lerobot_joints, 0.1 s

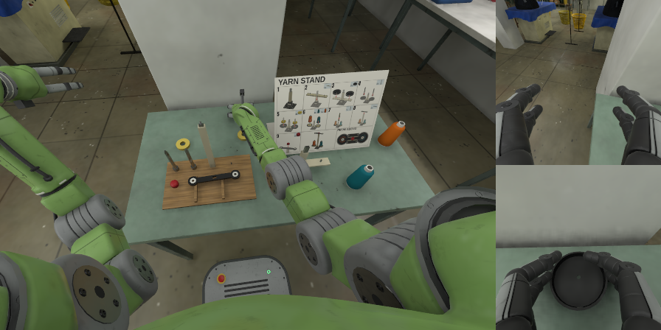R joints -14 27 39 19 -11 -38 125, 820 -63 30, 82 1 -57, 1 -100 0, 31, tips 18 -32 146, 18 15 141, -18 50 146, -18 -51 146. L joints 35 17 54 80 58 -116 117, 622 470 347, 83 17 -53, 20 -98 0, 115, tips 19 66 147, 18 -66 147, -18 -66 146, -18 66 147. Torso joints 591. Base. Camera 103 -7 663, 53 -7 -85, -12 -99 0
{"right_j1.pos": -14.0, "right_j2.pos": 27.4, "right_j3.pos": 39.3, "right_j4.pos": 19.1, "right_j5.pos": -10.7, "right_j6.pos": -38.3, "right_j7.pos": 125.4, "right_grip.pos": 25, "right_thumb_x.pos": 18.4, "right_thumb_y.pos": -31.8, "right_thumb_z.pos": 146.0, "right_index_x.pos": 18.4, "right_index_y.pos": 15.3, "right_index_z.pos": 141.4, "right_middle_x.pos": -18.4, "right_middle_y.pos": 50.2, "right_middle_z.pos": 146.3, "right_ring_x.pos": -18.4, "right_ring_y.pos": -50.8, "right_ring_z.pos": 146.3, "left_j1.pos": 34.6, "left_j2.pos": 16.8, "left_j3.pos": 53.8, "left_j4.pos": 80.0, "left_j5.pos": 57.6, "left_j6.pos": -115.5, "left_j7.pos": 117.4, "left_grip.pos": 91, "left_thumb_x.pos": 18.5, "left_thumb_y.pos": 65.9, "left_thumb_z.pos": 146.8, "left_index_x.pos": 18.4, "left_index_y.pos": -65.5, "left_index_z.pos": 146.5, "left_middle_x.pos": -18.4, "left_middle_y.pos": -66.1, "left_middle_z.pos": 146.3, "left_ring_x.pos": -18.4, "left_ring_y.pos": 65.6, "left_ring_z.pos": 146.6, "t1.pos": 591.0, "forward.pos": 0.0, "left.pos": 0.0, "turn_left.pos": 0.0}

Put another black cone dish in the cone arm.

{"right_j1.pos": -14.0, "right_j2.pos": 25.6, "right_j3.pos": 43.1, "right_j4.pos": 19.8, "right_j5.pos": -8.6, "right_j6.pos": -41.3, "right_j7.pos": 124.6, "right_grip.pos": 60, "right_thumb_x.pos": 18.4, "right_thumb_y.pos": -46.3, "right_thumb_z.pos": 146.0, "right_index_x.pos": 18.4, "right_index_y.pos": 46.1, "right_index_z.pos": 146.1, "right_middle_x.pos": -18.4, "right_middle_y.pos": 44.2, "right_middle_z.pos": 146.3, "right_ring_x.pos": -18.4, "right_ring_y.pos": -43.8, "right_ring_z.pos": 146.3, "left_j1.pos": 34.6, "left_j2.pos": 16.8, "left_j3.pos": 53.8, "left_j4.pos": 80.0, "left_j5.pos": 57.7, "left_j6.pos": -115.6, "left_j7.pos": 117.4, "left_grip.pos": 92, "left_thumb_x.pos": 18.5, "left_thumb_y.pos": 65.3, "left_thumb_z.pos": 146.7, "left_index_x.pos": 18.4, "left_index_y.pos": -65.8, "left_index_z.pos": 146.5, "left_middle_x.pos": -18.4, "left_middle_y.pos": -66.4, "left_middle_z.pos": 146.2, "left_ring_x.pos": -18.4, "left_ring_y.pos": 65.4, "left_ring_z.pos": 146.5, "t1.pos": 591.1, "forward.pos": -0.1, "left.pos": 0.1, "turn_left.pos": 0.0}
